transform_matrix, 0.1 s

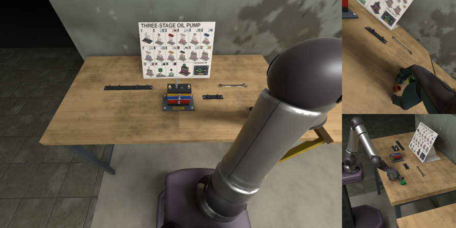R 388 -269 18, 3 0 -100, 100 3 3, 35, tips 15 22 124, 24 72 126, 6 72 125, -10 40 66, -22 39 60. Camera 13 154 593, 57 1 -82, 2 -100 0
matrix: -0.033 0.999 0.026 0.388 0.999 0.033 -0.001 -0.269 -0.002 0.026 -1.000 0.018; gripper: 0.035; thumb: 0.015 0.022 0.124; index: 0.024 0.072 0.126; middle: 0.006 0.072 0.125; ring: -0.010 0.040 0.066; little: -0.022 0.039 0.060

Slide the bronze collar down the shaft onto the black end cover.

gripper: 0.011; thumb: 0.015 0.034 0.124; index: 0.024 0.059 0.126; middle: 0.006 0.060 0.125; little: -0.021 0.039 0.059
